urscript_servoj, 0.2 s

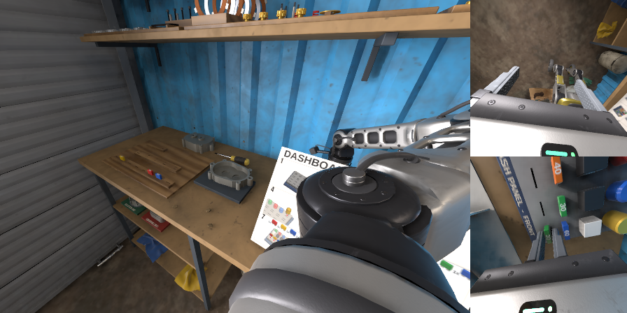R joints 75 128 -107 87 -78 62 -45, 51 -665 62, 0 0 -100, -1 -100 0, 16. L joints -8 127 29 112 131 -90 35, 340 300 354, 0 0 -100, 0 -100 0, 110. Torso joints 461. Base. Head -58 32. Camera 87 -76 506, 45 -72 -53, -85 -53 0
servoj([1.3072, 2.2344, -1.8720, 1.5170, -1.3569, 1.0755, -0.7846]) # right
rq_move(218) # right
servoj([-0.1482, 2.2208, 0.5066, 1.9601, 2.2779, -1.5773, 0.6114]) # left
rq_move(0) # left
set_torso([0.461])
set_base([0.000, 0.000, 0.0000])
set_head([-1.0129, 0.5591])

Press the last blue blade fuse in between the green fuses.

servoj([1.2985, 2.2549, -1.8076, 1.5295, -1.3613, 1.1331, -0.7806]) # right
servoj([-0.1490, 2.2205, 0.5064, 1.9600, 2.2775, -1.5769, 0.6112]) # left
set_head([-1.0108, 0.5590])
